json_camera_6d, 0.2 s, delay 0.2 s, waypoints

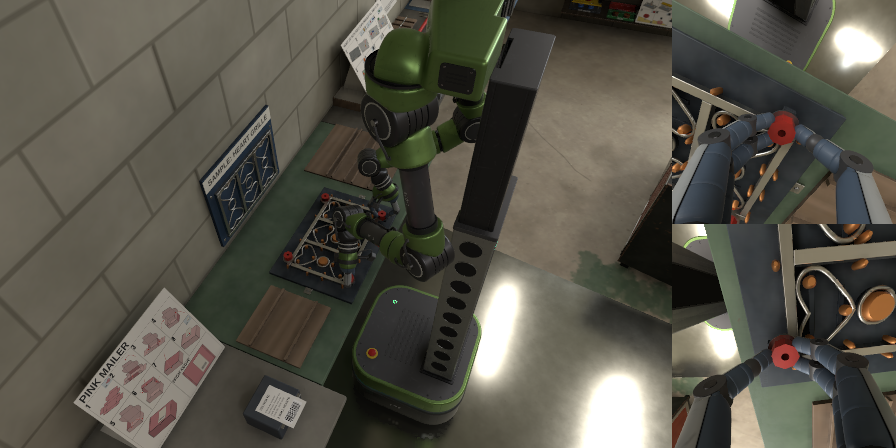R 165 -38 1815, -2 62 79, -91 -34 24, 19, tips 0 -19 144, 12 17 147, -12 16 146. L 41 171 1644, 4 59 80, -6 80 -59, 19, tips 0 18 144, 12 -18 146, -12 -17 146. Base. Camera 2211, -4 -65 -76
{"right": {"position": [0.165, -0.038, 1.815], "rotation": [-0.417, 0.708, -0.570, -0.909, -0.341, 0.241], "gripper": 0.019, "thumb": [0.000, -0.019, 0.144], "index": [0.012, 0.017, 0.147], "middle": [-0.012, 0.016, 0.146]}, "left": {"position": [0.041, 0.171, 1.644], "rotation": [0.998, 0.022, -0.064, -0.056, 0.804, -0.592], "gripper": 0.019, "thumb": [0.000, 0.018, 0.144], "index": [0.012, -0.018, 0.146], "middle": [-0.012, -0.017, 0.146]}, "base": [0.000, 0.000, 0.000]}

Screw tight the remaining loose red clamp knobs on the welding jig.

{"right": {"position": [0.166, -0.037, 1.813], "rotation": [-0.507, 0.672, -0.540, -0.862, -0.407, 0.303], "gripper": 0.004, "thumb": [0.000, 0.005, 0.133], "index": [0.012, -0.008, 0.136], "middle": [-0.012, -0.005, 0.136]}, "left": {"position": [0.041, 0.171, 1.644], "rotation": [0.989, 0.088, -0.118, -0.141, 0.799, -0.585], "gripper": 0.003, "thumb": [0.000, -0.009, 0.131], "index": [0.012, 0.006, 0.136], "middle": [-0.012, 0.005, 0.136]}, "base": [0.000, 0.000, 0.000]}
